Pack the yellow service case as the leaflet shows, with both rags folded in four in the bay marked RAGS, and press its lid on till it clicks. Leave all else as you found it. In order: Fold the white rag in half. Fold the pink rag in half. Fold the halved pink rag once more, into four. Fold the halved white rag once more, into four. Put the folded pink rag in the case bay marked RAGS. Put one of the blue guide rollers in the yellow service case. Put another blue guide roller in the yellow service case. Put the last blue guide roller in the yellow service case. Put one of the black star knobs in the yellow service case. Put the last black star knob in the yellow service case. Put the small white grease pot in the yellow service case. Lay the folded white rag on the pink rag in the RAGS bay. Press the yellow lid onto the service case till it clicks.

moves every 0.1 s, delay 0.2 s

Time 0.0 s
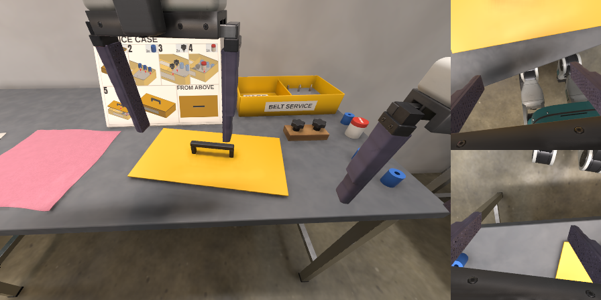C542 R558555279500600500402500519128e618499236 L483541303501600500598499481128e411488285 E510542

hold
R500498500 L500498500
R500494500e500494500 L500494500e500494500
R500488500e500487500 L500488500e500487500
R500482500e500482500 L500482500e500482500
R500478500e500480500 L500478500e501480500
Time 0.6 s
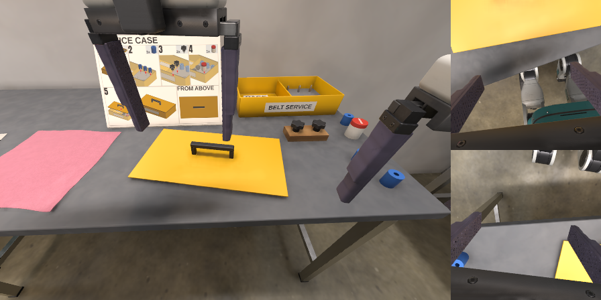C542 R558554279500600500402500519128e618499236 L483541303501600500598499481128e411488285 E510542

R500475500e499478500 L500475500e501478499
R500477500e500479500 L500477500e500479500
R500480500e500480500 L500480500e500480500
R500481500e500480500 L500481500e500480500
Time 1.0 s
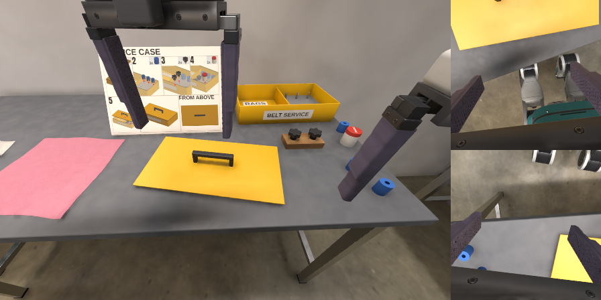C542 R558553279500600500402500519128e618499236 L482539303501600500598499481128e411487285 E510542

R500480500e500480500 L500480500e500480500
R500479500e500480500 L500479500e500480500
R500481500e500480500 L500481500e500480500
R500481500e500480500 L500481500e500480500
